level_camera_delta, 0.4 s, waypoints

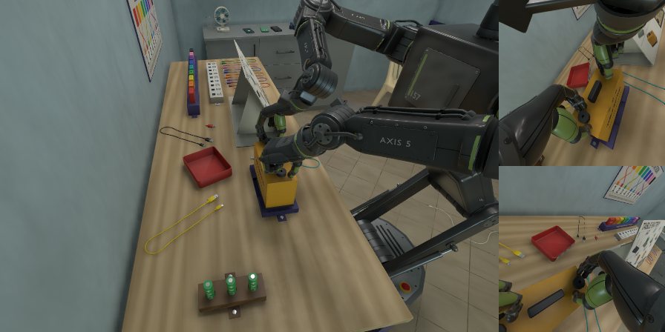R 58 427 592, -9 99 -13, -71 2 70, 33, tips 15 23 124, 24 70 125, 6 71 125, -10 40 66, -21 40 59. L 81 425 457, 8 99 14, 85 0 -52, 32, tips 15 -24 124, 24 -70 125, 7 -70 125, -10 -40 66, -21 -40 59. Base. Camera 566, 0 67 74, 100 0 0

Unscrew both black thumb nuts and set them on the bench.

R500500500500499500487t500507500i500493500m500493500r500500500l500500500 L500500499500500500488t500494500i500506500m500507500r500500500l500500499 B500500500
